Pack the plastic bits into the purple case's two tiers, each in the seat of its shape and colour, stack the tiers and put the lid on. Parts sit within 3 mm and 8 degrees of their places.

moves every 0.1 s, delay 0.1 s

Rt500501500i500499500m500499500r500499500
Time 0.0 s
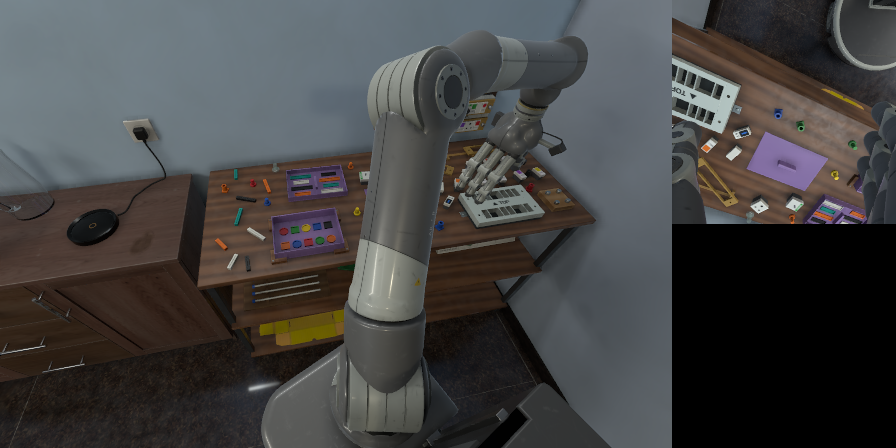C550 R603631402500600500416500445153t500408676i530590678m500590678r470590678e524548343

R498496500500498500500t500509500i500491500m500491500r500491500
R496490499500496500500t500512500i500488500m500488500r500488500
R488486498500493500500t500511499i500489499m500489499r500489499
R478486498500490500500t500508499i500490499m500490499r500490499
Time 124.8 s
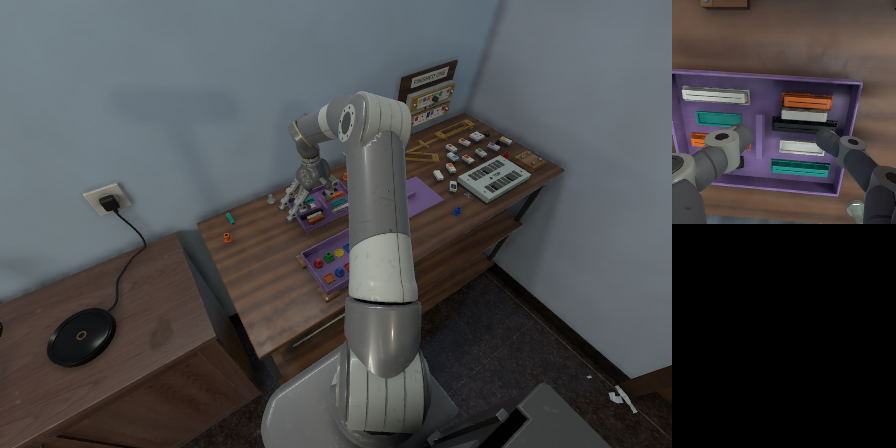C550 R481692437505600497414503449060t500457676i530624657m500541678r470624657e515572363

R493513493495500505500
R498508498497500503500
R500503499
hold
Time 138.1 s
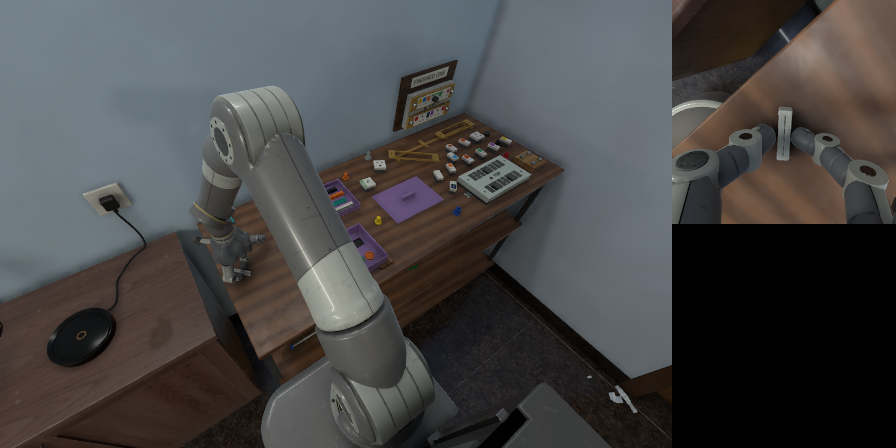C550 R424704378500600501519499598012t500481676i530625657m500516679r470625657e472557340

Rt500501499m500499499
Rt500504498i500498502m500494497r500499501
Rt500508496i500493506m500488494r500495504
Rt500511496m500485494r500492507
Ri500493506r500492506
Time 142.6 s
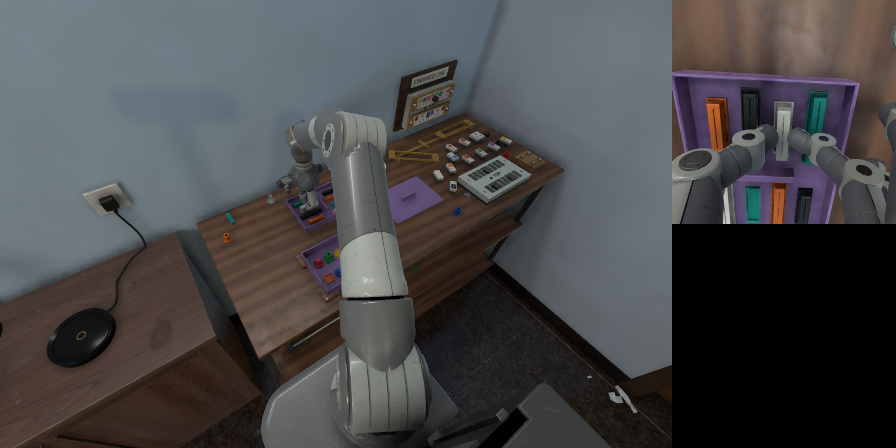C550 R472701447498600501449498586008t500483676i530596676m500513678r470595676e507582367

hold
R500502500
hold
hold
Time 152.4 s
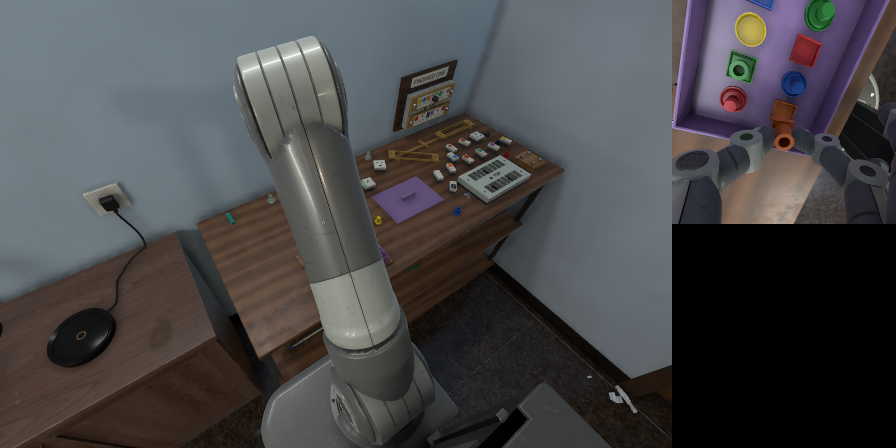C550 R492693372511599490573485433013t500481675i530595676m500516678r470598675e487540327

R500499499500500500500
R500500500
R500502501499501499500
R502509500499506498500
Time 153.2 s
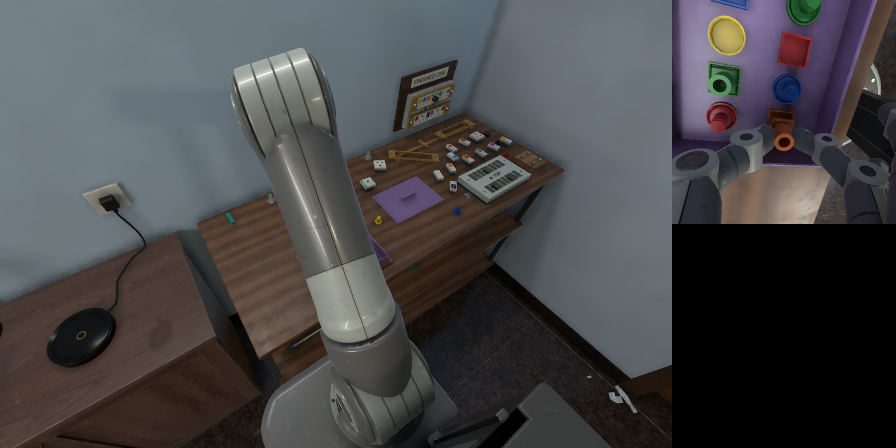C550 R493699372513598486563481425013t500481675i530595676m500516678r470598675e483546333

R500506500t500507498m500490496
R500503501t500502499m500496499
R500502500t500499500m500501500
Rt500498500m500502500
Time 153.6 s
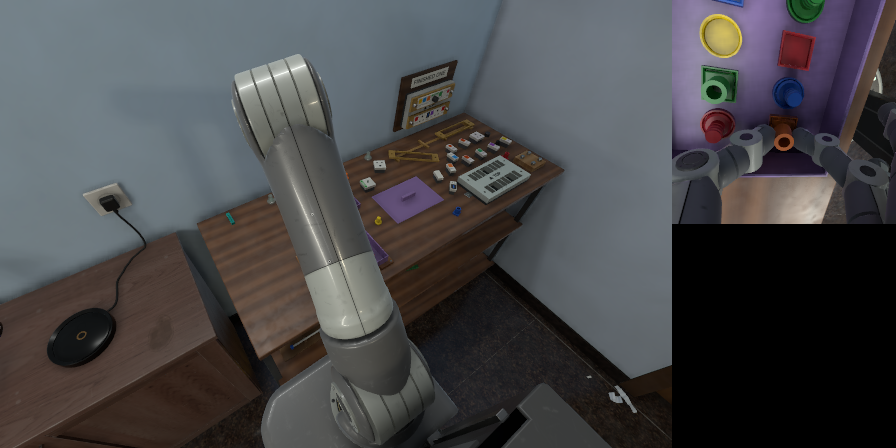C550 R493702372513598485563481424014t500480676i530595676m500517678r470598675e483547335

R500499500t500496500m500503500
Rt500496500m500503500
hold
Ri500513493m500502500r500512493
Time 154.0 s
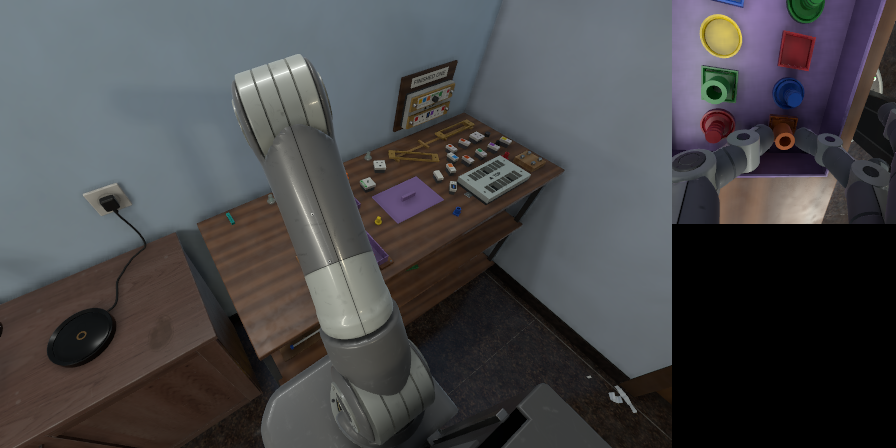C550 R493702372513598486563481425021t500477676i530595676m500520678r470598675e483547335

Ri500517491m500502500r500519488
R500499500i500517490r500520487
R500494500i500516489r500514490
R500489500500498500500i500512491r500509492
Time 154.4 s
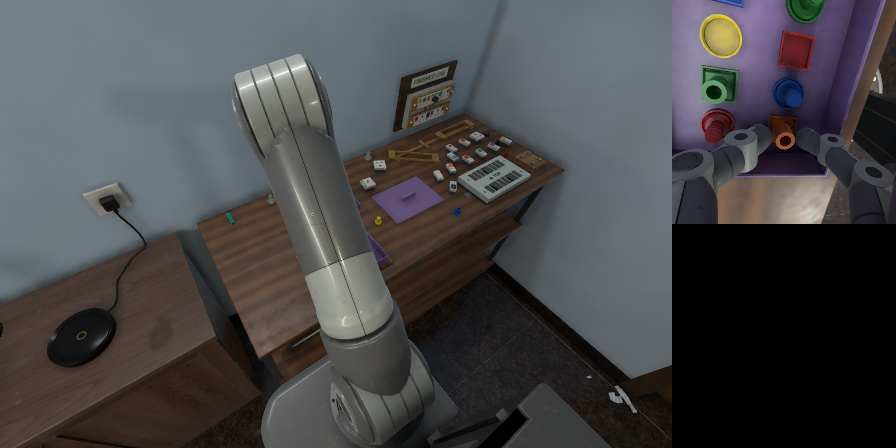C550 R493701372513598486563481425024t500476676i530612667m500522678r470617664e483546334

R499488500500491500500i500510491r500506495
R498489500500483501500i500506495m500499500r500504496
R496489502500477501500t500503499i500502498m500494498r500503497
R495489503500474501500t500500501i500504497m500499500r500504497
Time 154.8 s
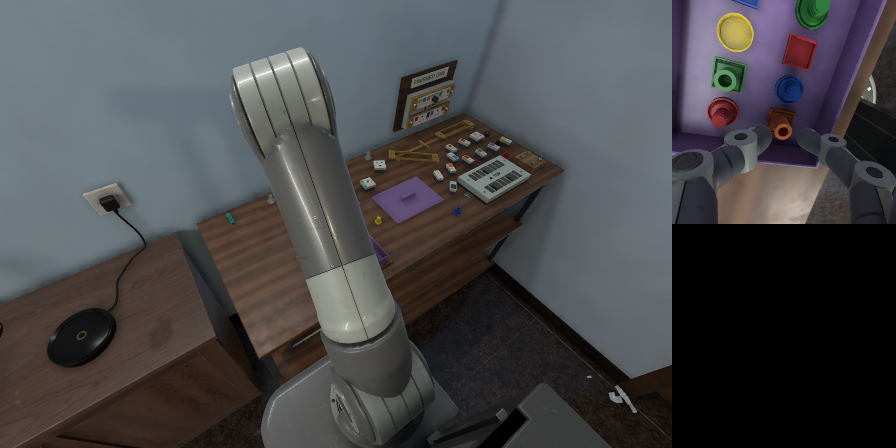C550 R492696372514598488576482437024t500476676i530621660m500522678r470621660e485542330

R492490505500472501500t500503499i500501499m500495498r500503497
R491491506500470501500t500500501i500501498m500502501r500505496
R489491507500469501500
R488493507500469501500i500503497m500502501
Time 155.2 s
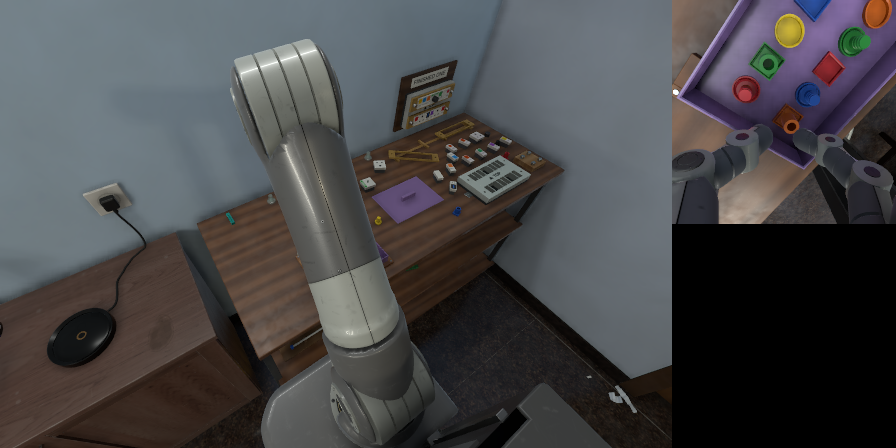C550 R489692375516599495596483476019t500477676i530622660m500519677r470624658e487539326

R487494508499470502500
R487495509499470502500i500505496e510498500
R487496509499470501500i500505496e509499501
R487497509499470501500e507499502
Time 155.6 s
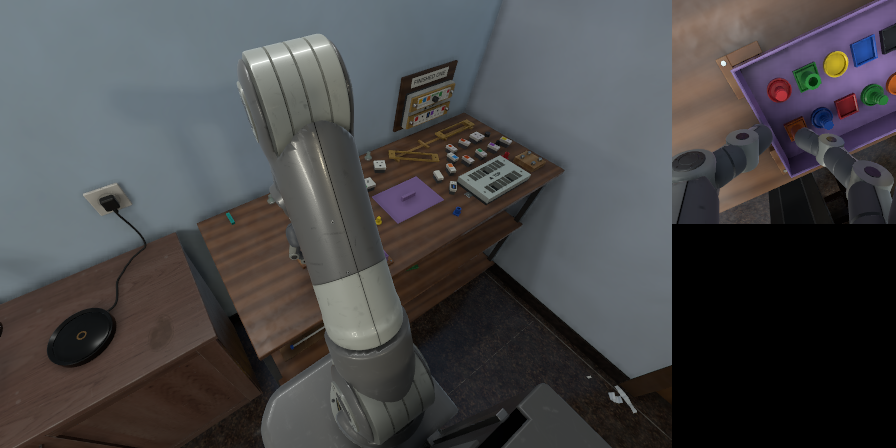C550 R483689379515599502596485523021t500477676i530623659m500521678r470625657e490538325

R486498509499470501500i500501499e506499503
R486498510499470501500i500501499
R486498510499470501500
R485499510499469501500
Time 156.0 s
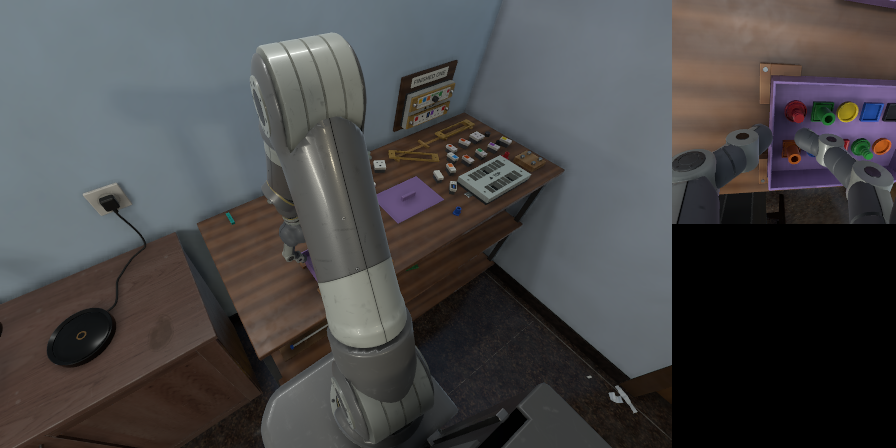C550 R477688383512599506576487564021t500477676i530624658m500521678r470625657e492538327

R485499510499469500500
R485499511499470500500
R484499511498470500500
R484500511498470500500
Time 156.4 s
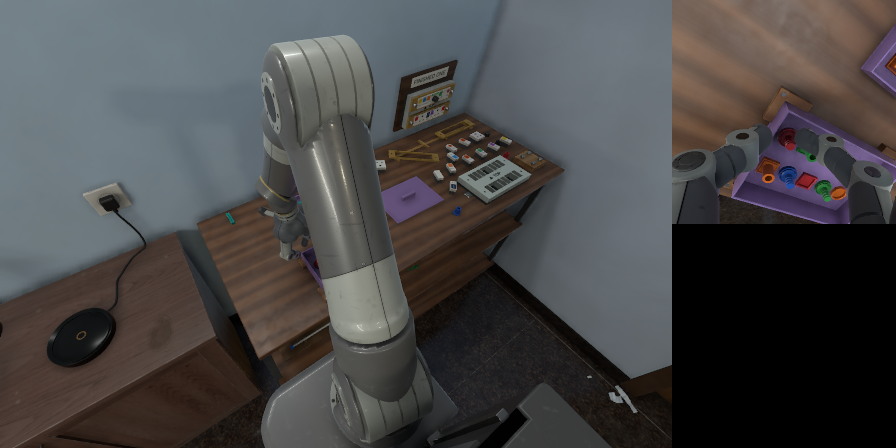C550 R470687388508599509538488592021t500477676i530624658m500521678r470625657e494540331

R484500512499470500500
R483500512499470500500
R483500511499469500500
R483500512499469500500e509509515
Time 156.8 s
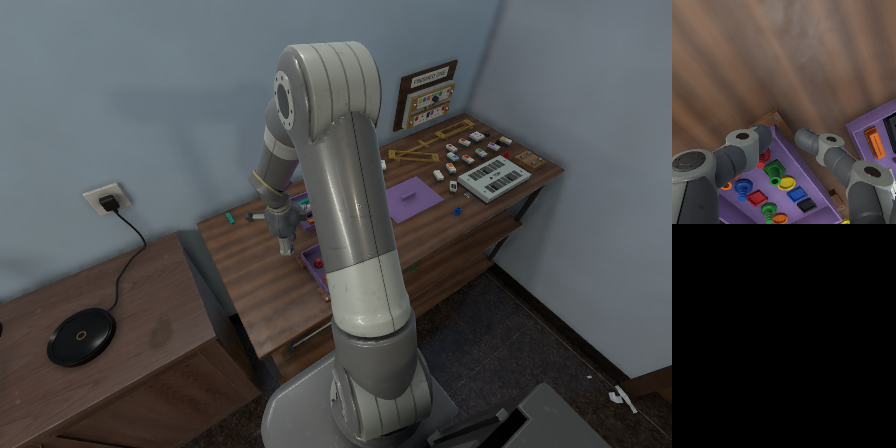C550 R462687393504599510492491599021t500477676i530624658m500521678r470625657e497543336

R482500513499470500500e509510515
R482500513499470499500e506511515
R480500513500470499500
R480500514500470499500
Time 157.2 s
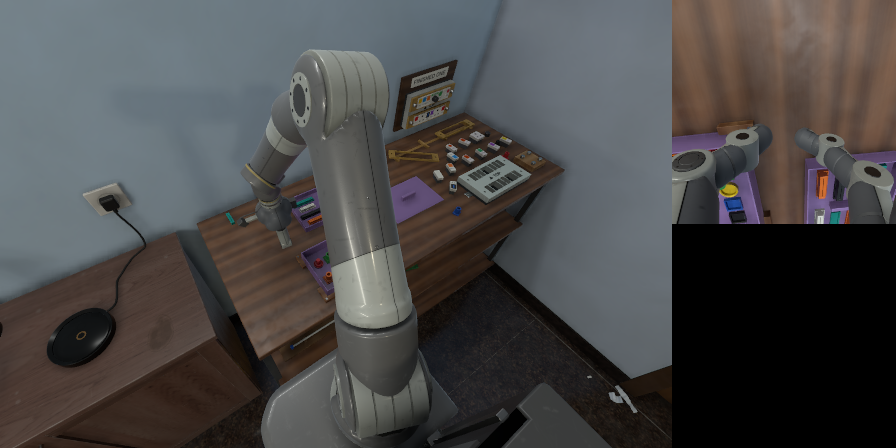C550 R454687399501600509447492585021t500477676i530624658m500521678r470625657e500548342

R479500514499470499500
R478500515500470499500
R478500515500470499500
R477500515500470499500
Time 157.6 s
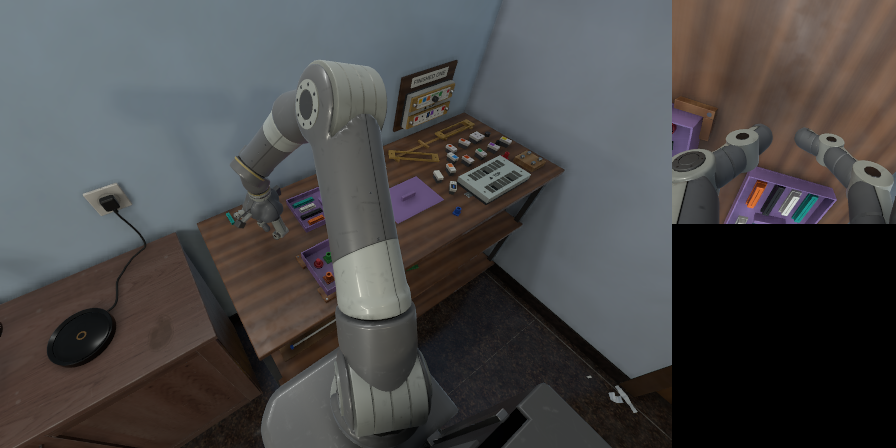C550 R445688405499600509415494552021t500477676i530624658m500521678r470625657e500555349

R475500517500470499500
R473500518501470499500
R472500519501470500500
R471500520501471500500
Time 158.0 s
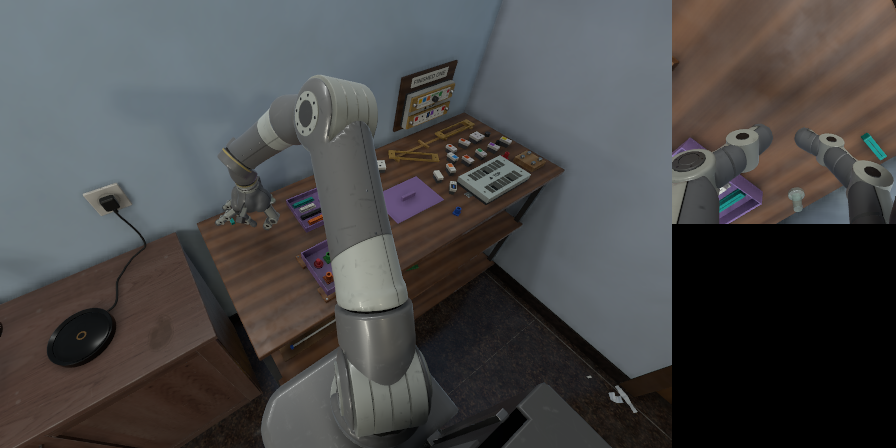C550 R433687413497600507400496508021t500477676i530624658m500521678r470625657e497564356

R469501522501472499500
R466501523501473499500
R462502525501474500500
R461504527502477500500
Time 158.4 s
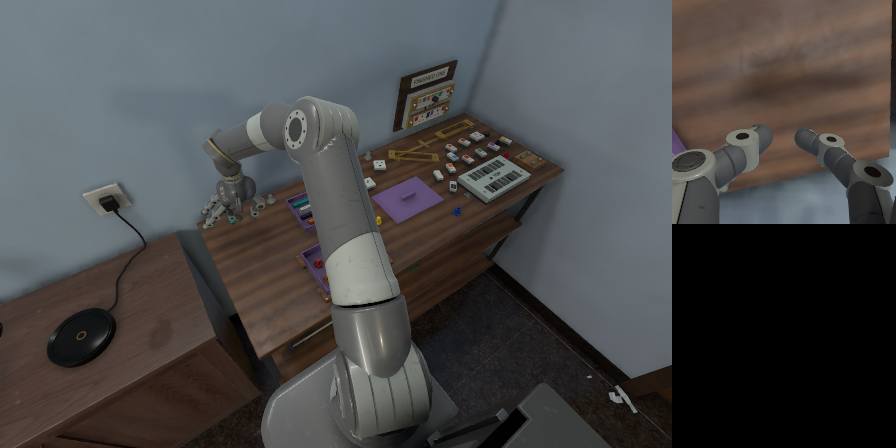C550 R419688423495600506406497466021t500477676i530624658m500521678r470625657e489577362

R464509525502483500500
R468512522501488500500
R478514515501494500500
R488514509501498500500
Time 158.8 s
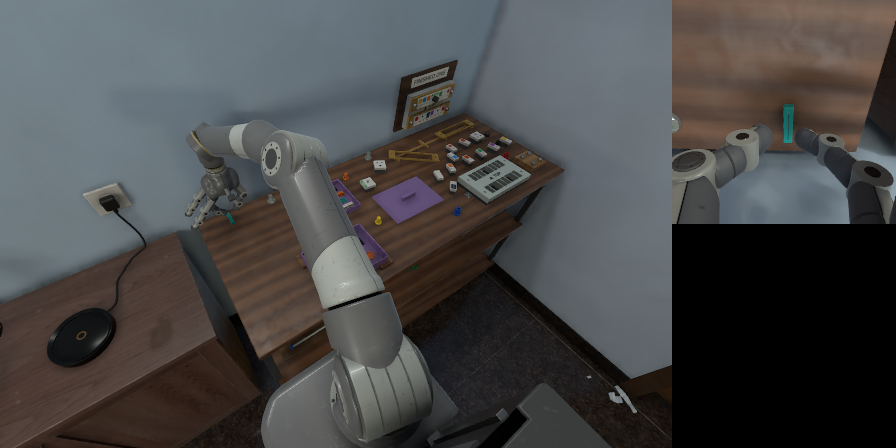C550 R405692433494600505417498445021t500477676i530624658m500521678r470625657e475595364

R495508504501499501500
hold
hold
hold
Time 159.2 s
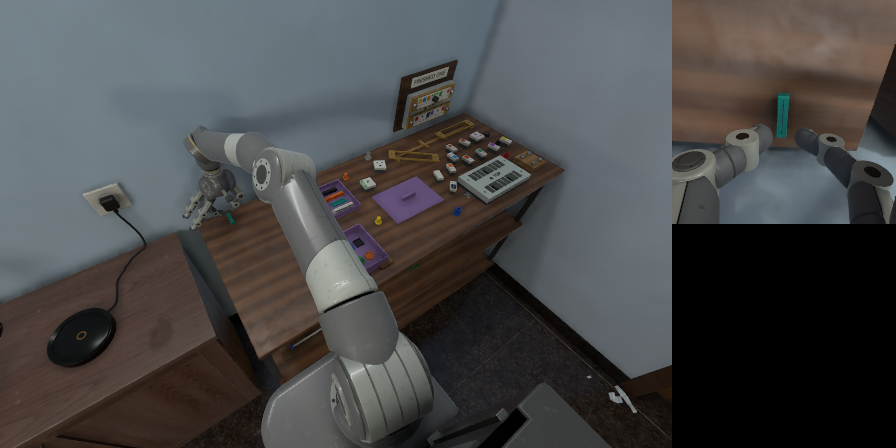C550 R402695435494600506417498444021t500477676i530624658m500521678r470625657e474598364

R500510500
R500519500501501500500
R500521500e501512503
R500515500
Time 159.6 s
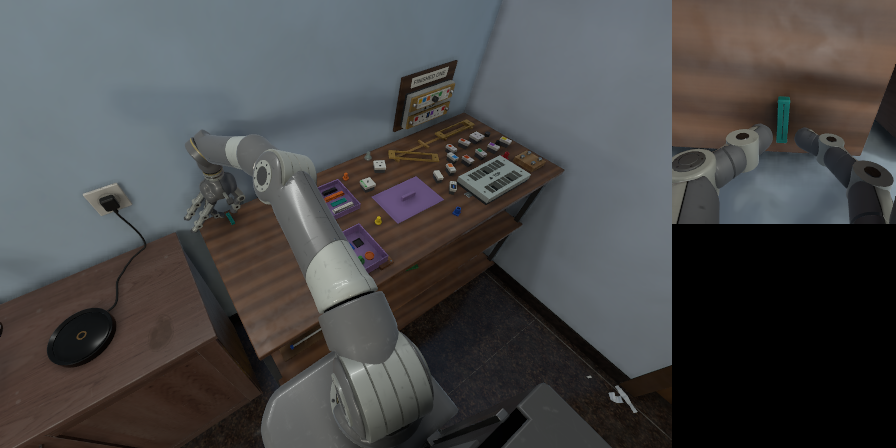C550 R402700434494600506417498444021t500477676i530624658m500521678r470625657e474601364

R500510500
R500507500
R500504500
Rt500505500i500501499m500496500
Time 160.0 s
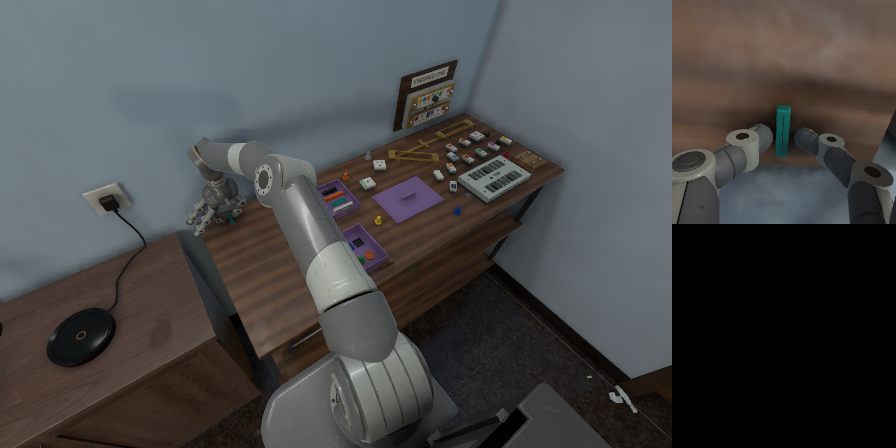C550 R402704435494600507417498445021t500477676i530624658m500521678r470625657e473603365

Rt500506500m500495500
hold
R500503499t500506500m500495500
Rt500506499m500495500
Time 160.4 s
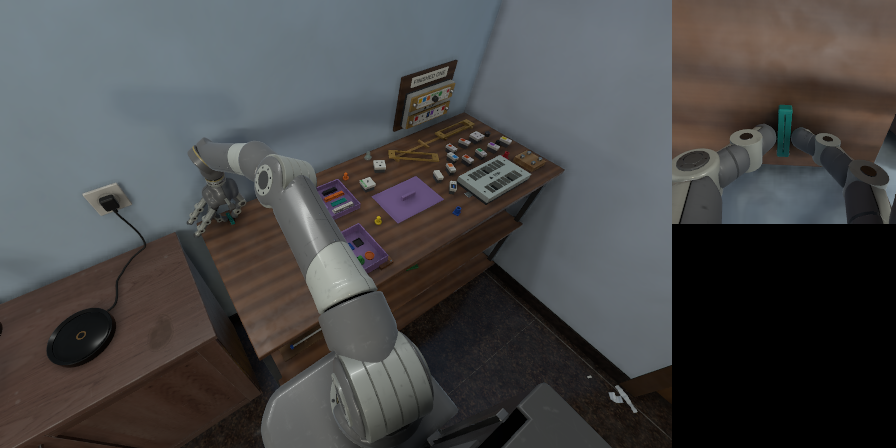C550 R402704435494600507417499445012t500481676i530623659m500516678r470625657e473603365

Rt500506499m500499500
Rt500504498m500495498r500498501
Rt500507497i500498502m500490495r500494505
Rt500509496i500494505m500484493r500493506
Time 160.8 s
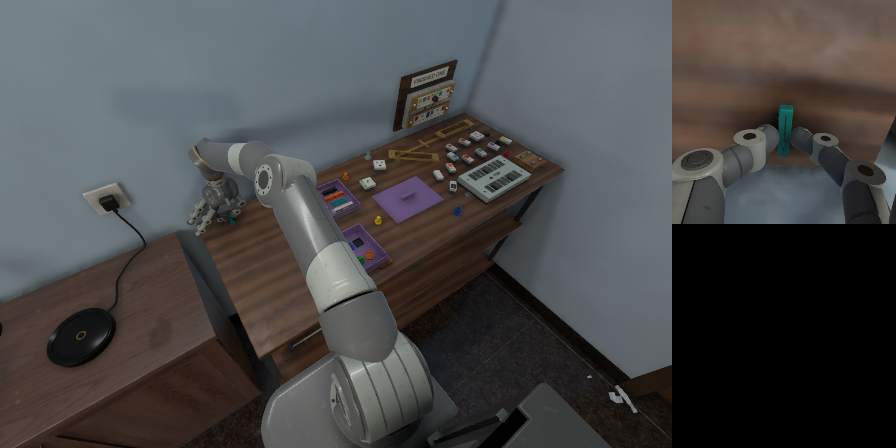C550 R402704435494600507417499444009t500483676i530623659m500516678r470624658e473603365

Ri500491507m500485494r500492506
Ri500491507r500492506
Ri500493505r500492506
Rr500492505
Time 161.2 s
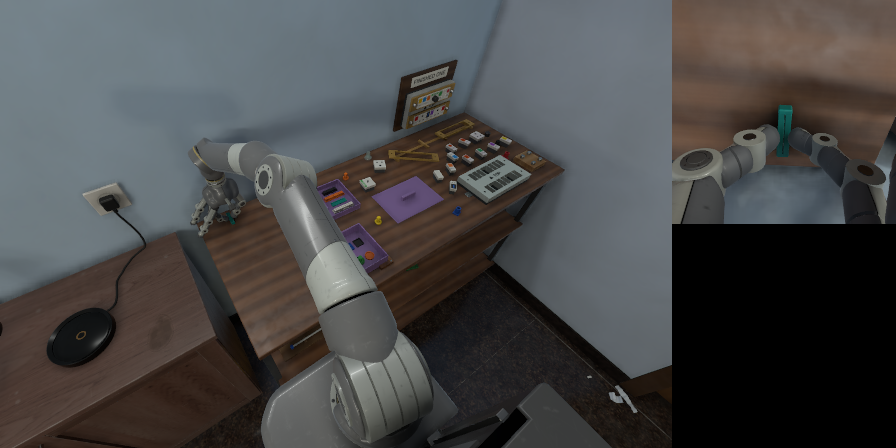C550 R402704435494600507417499444008t500483676i530611668m500514677r470615665e473603365

R499502499i500499501r500492505
R499500499r500492505
R499496499r500492505
R500488499r500492505
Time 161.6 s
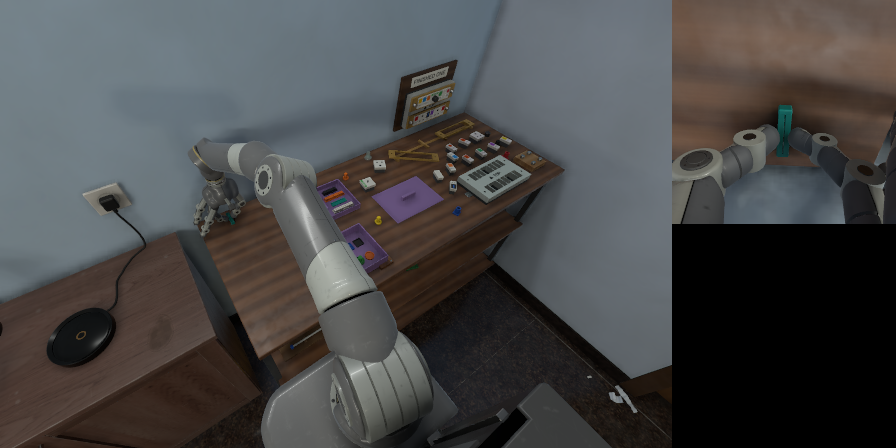C550 R402704435494600507417499444008t500483676i530608670m500514677r470605671e473602365

R502480500500501500500r500492504
R508473502499507500500
R517470504499513501500
R531474506499518501500i500499500r500497501
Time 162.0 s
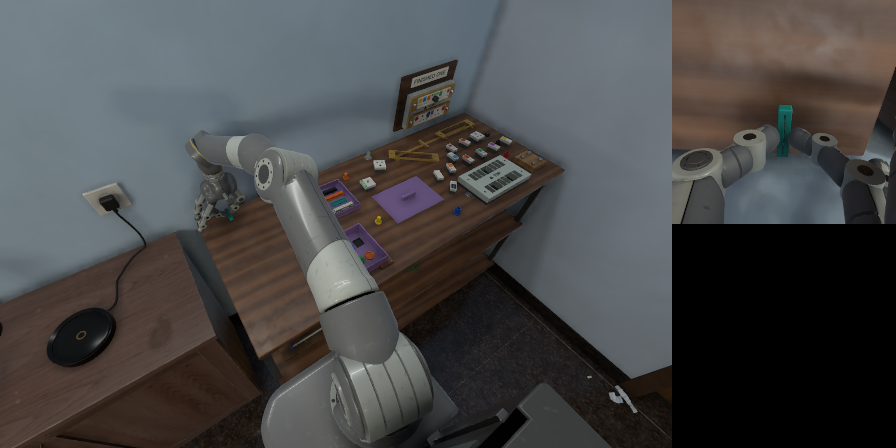C550 R405694435494600507413498451008t500483676i530608670m500514677r470597675e477594364

R542481508499521501500
R547488509499521502500i500498501
R548494509499521502500i500495503e535479503
R549497510499521501500i500494504e532483501
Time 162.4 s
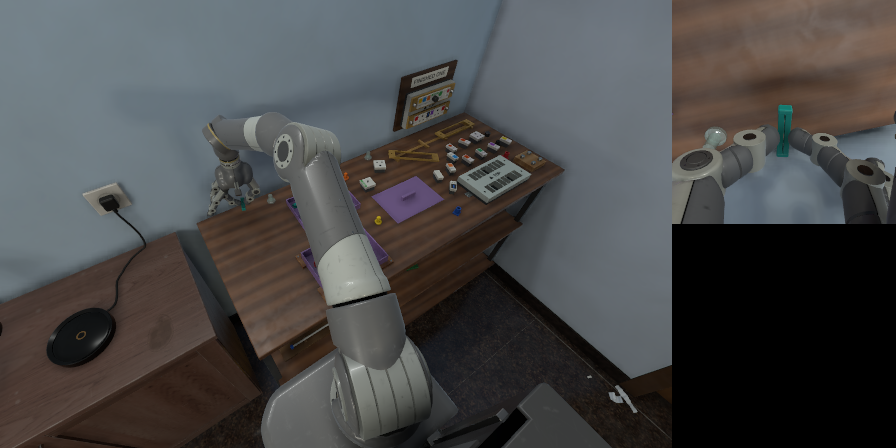C550 R423687439494599508402495480008t500483676i530607671m500514677r470594676e492582365

R549499510500521501500e528485500
R549500509500521501500e527486499
R549499509500521501500i500501499e525488499
R549499510500521501500
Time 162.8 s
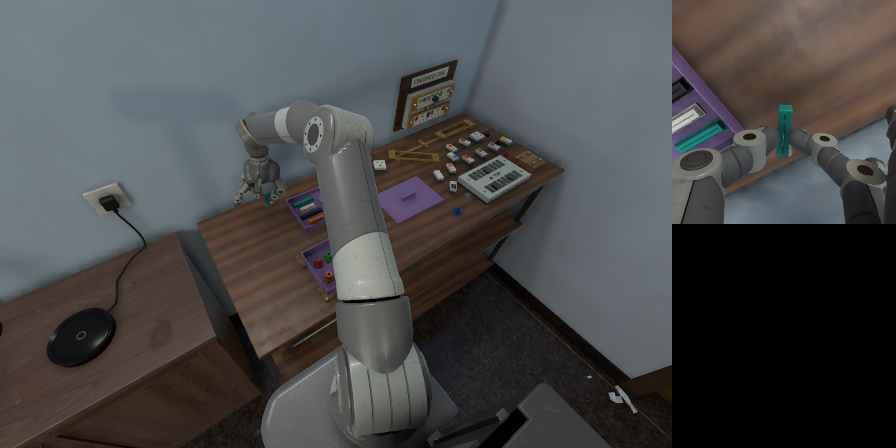C550 R445687443495599510401493512008t500483676i530601674m500514677r470594676e504576364

R548500509500521501500
R548500509500522501500i500498501
R549500510500521501500
R550501510500521501500
